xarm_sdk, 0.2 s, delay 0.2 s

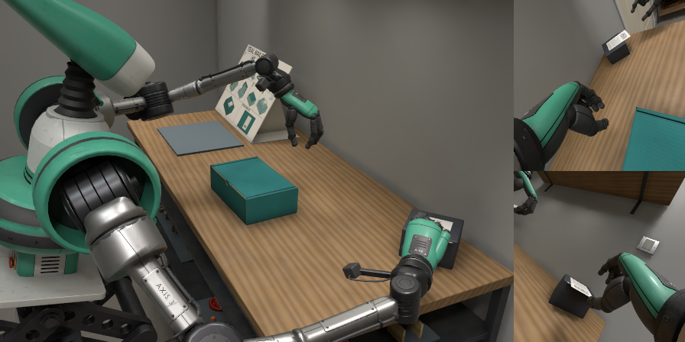R 669 -333 901, 70 50 -50, 40 30 86, 32, tips 15 14 125, 15 79 125, 6 43 74, -10 40 66, -22 39 60. L 647 98 958, 0 -1 -100, -71 70 0, 21, tips 15 -28 125, 21 -64 126, 4 -65 125, -13 -66 121, -27 -68 109. Base. Camera -34 -966 1452, 42 81 -42, 89 -45 1
right.set_servo_cartesian([668.8, -332.6, 901.2, 120.1, 0.4, 125.7])
right.set_gripper_position(285)
right.move_thumb(14.6, 14.1, 124.7)
right.move_index(15.0, 79.4, 125.4)
right.move_middle(5.8, 43.2, 74.4)
right.move_ring(-10.1, 40.0, 66.1)
right.move_little(-21.6, 39.0, 59.8)
left.set_servo_cartesian([647.3, 98.1, 958.0, -179.9, -0.5, -134.6])
left.set_gripper_position(190)
left.move_thumb(14.7, -28.5, 124.9)
left.move_index(20.6, -64.4, 125.7)
left.move_middle(4.4, -65.5, 125.0)
left.move_ring(-12.6, -65.6, 121.4)
left.move_little(-27.2, -67.7, 109.5)
base.move(0.0, 0.0, 0.0)

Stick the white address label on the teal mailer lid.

right.set_servo_cartesian([706.9, -314.8, 865.1, 119.6, 0.5, 126.0])
right.set_gripper_position(203)
right.move_thumb(14.6, 21.1, 124.7)
right.move_index(15.0, 74.4, 125.4)
right.move_middle(5.8, 43.0, 73.9)
right.move_ring(-10.1, 40.1, 66.4)
right.move_little(-21.2, 39.0, 59.7)
left.set_servo_cartesian([647.4, 98.2, 957.9, -179.9, -0.5, -134.6])
left.move_thumb(14.7, -28.7, 124.9)
left.move_index(20.6, -64.3, 125.7)
left.move_middle(4.4, -65.3, 125.0)
left.move_little(-27.2, -67.6, 109.4)
base.move(0.0, 0.1, 0.0)
